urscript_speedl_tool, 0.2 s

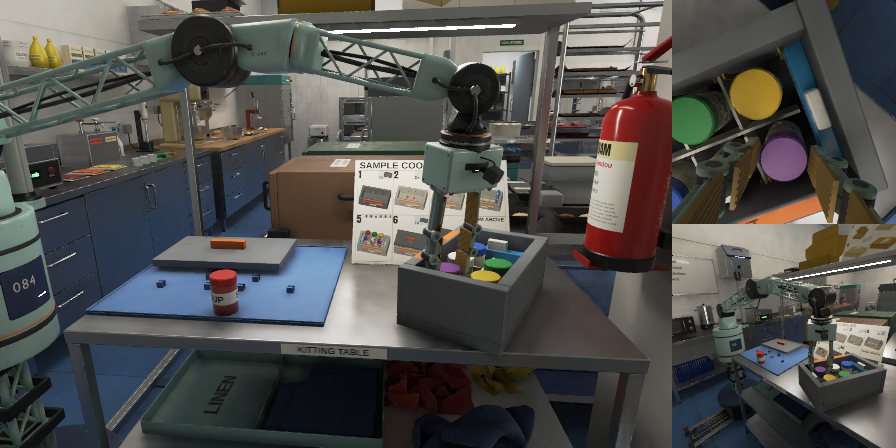R 221 325 823, -5 99 10, -91 0 -42, 60. Base. Camera 1302, 0 28 96, 100 2 0

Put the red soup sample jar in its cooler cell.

speedl(in_tool([-0.015, 0.004, -0.116, 0.00, 0.00, 0.00]), a=5)
rq_move(168)
set_base([0.000, 0.000, 0.00])
